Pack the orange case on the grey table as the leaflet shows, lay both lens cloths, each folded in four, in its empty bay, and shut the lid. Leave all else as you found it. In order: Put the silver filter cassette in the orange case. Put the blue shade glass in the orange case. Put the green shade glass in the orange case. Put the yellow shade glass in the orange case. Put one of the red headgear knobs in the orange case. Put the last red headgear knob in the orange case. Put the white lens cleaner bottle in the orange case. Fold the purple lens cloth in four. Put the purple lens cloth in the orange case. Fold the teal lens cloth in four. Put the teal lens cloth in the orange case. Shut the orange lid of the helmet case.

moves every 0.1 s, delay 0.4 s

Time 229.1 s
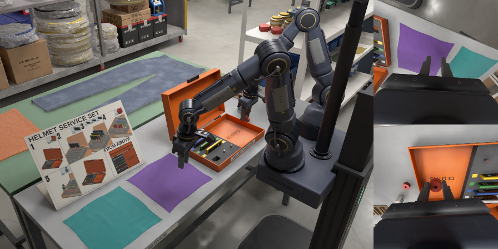C533 R567722597492599507438501421030e621602600 L496705491491599504455500411025e563599486

R472499453500491501500
R472500452499491501500
R475507458499492500500
R481515468500494500500
R489521481500496501500
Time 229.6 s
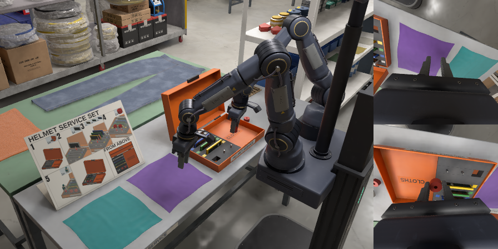C533 R551721571492599505453501412030e609606588 L496705491491599504455500411025e563599486

R497522494
R502514501
R502506501
hold
R501499500
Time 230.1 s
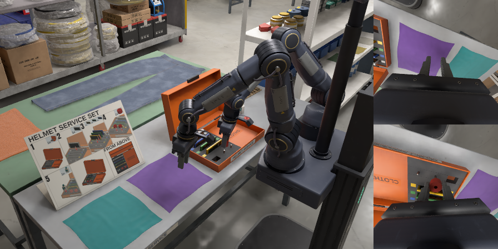C533 R541728554491599504463501407030e597615577 L496705491491599504455500411025e563598486

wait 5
R502499501
hold
hold
hold
R501502500
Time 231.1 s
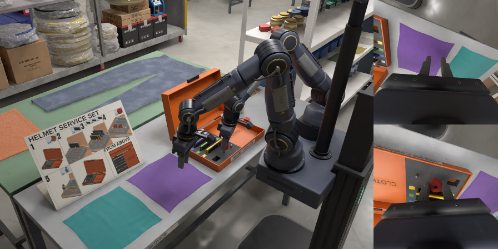C533 R541731554491599504463500407030e596616576 L496705491491599504455500411025e563598486

R501505500
R500507501
R501507501
R501508501
R501508500
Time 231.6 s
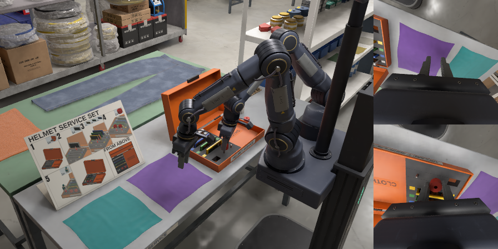C533 R541732554491599504463500407030e595616576 L496705491491599504455500411025e563598486

R501509500
R502509500
R502505500
hold
hold
